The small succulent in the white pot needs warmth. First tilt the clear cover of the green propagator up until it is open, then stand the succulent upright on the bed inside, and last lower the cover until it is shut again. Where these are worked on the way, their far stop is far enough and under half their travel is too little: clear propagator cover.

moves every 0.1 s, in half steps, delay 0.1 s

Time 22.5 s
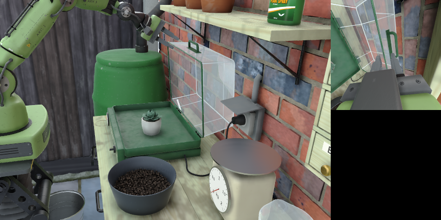C522 R512551553583551523549414514028e417507498

R538488506503502484497
R516492502502500492497
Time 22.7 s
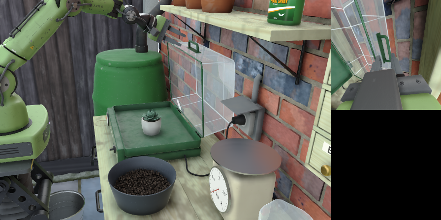C522 R518549555587542524541409511028e421510500

hold
hold
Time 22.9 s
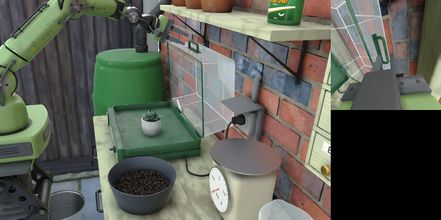C522 R521549556589539524538408510025e422512501

hold
hold
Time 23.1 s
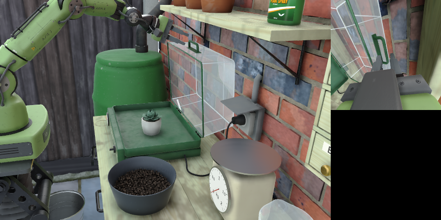C522 R521549556589539524538408510025e422512501

hold
R504500499
R512504501
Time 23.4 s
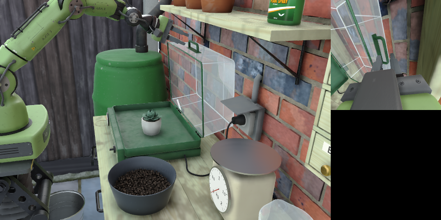C522 R521549556589539524538408510025e422512501

R523510505
R529512507
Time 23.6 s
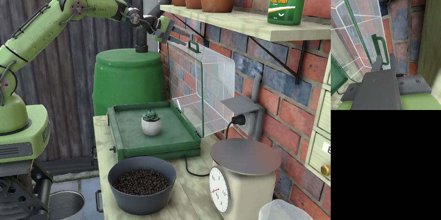C522 R522549556589539524538408510025e423513502

R531514507
R528510504502500498475
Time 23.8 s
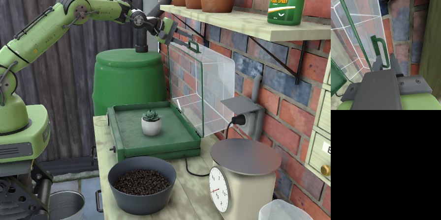C522 R526551557589539524538408510025e425516504

R522506503
R516504500
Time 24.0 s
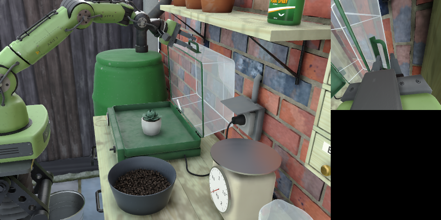C522 R529553558589539524538408510025e427520505

R508502500500500500500
hold
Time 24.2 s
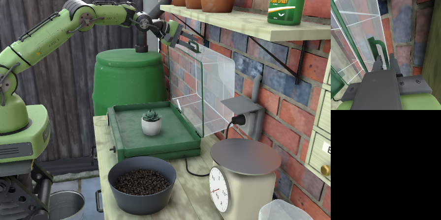C522 R531553558589539524538408510015e428522506

hold
hold
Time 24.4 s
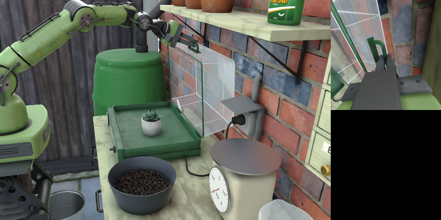C522 R531553558589539524538408509009e428523506

hold
R485498495498500502500
R467498491497500503500
R436500482496500507500
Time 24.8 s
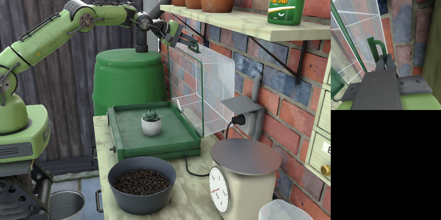C522 R530553558589539524538408509009e428522506

R411504476495500511500
R394510470495500515500
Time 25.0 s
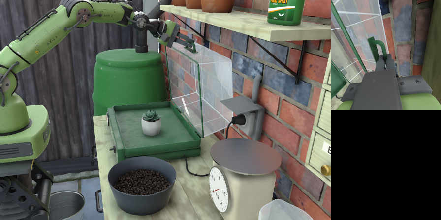C522 R527553558589540524538408510009e425517504

R390518469494500517500
R390528469494498517500e453448465
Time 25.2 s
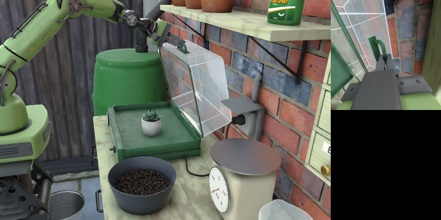C522 R518553555587543524542410510009e420509500

R390536471494498517500e456456470
R392546472494500517500
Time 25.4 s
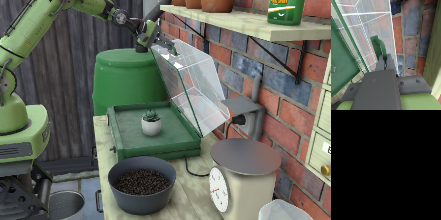C522 R504556551584548523547413512010e414503496

R395552473494500517500
R401560474494500517500
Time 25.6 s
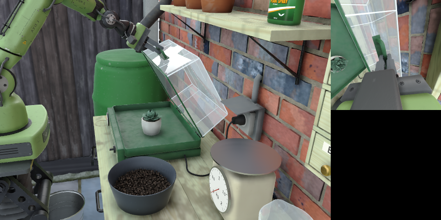C522 R493560548582553523551415513009e410499494

R405566475496500518500
R409572476496500518500
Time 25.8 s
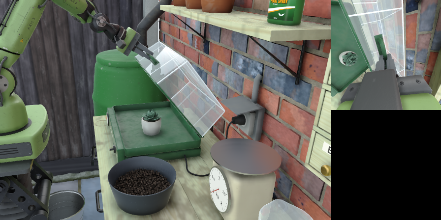C522 R486564546580556522554417514009e406497492

R413578477496500518500
R418584480496500518500
